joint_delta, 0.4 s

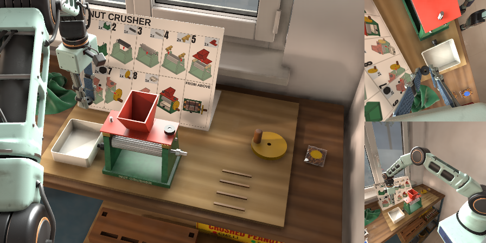R joints -34 59 1 66 -1 54 -62, 553 359 143, 0 1 -100, -99 -13 0, 26. Torso joints 450. Base. Camera -100 -344 948, 61 37 -70, 52 -85 0

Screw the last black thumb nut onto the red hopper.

R562435575572431506220489 B500500500
